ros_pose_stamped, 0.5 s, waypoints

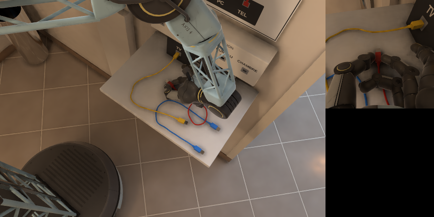R 611 -273 901, 15 77 -62, 97 -23 -4, 12, tips 0 -22 177, 30 79 178, 0 13 175, -30 -26 120. Camera 163 -539 1780, 35 24 -91, 60 -80 2
pose: {position: {x: 0.6114, y: -0.2728, z: 0.9007}, orientation: {x: -0.712, y: -0.553, z: -0.328, w: 0.283}}
gripper: {position: 0.0116}
thumb: {thumb_x: 0.0000, thumb_y: -0.0224, thumb_z: 0.1774}
index: {index_x: 0.0303, index_y: 0.0788, index_z: 0.1780}
middle: {middle_x: 0.0000, middle_y: 0.0125, middle_z: 0.1749}
ring: {ring_x: -0.0303, ring_y: -0.0255, ring_z: 0.1196}

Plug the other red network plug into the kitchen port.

pose: {position: {x: 0.6115, y: -0.2727, z: 0.9004}, orientation: {x: -0.712, y: -0.553, z: -0.328, w: 0.283}}
gripper: {position: 0.0000}
thumb: {thumb_x: 0.0000, thumb_y: -0.0136, thumb_z: 0.1746}
index: {index_x: 0.0303, index_y: 0.0784, index_z: 0.1781}
middle: {middle_x: 0.0000, middle_y: 0.0084, middle_z: 0.1733}
ring: {ring_x: -0.0303, ring_y: -0.0257, ring_z: 0.1203}
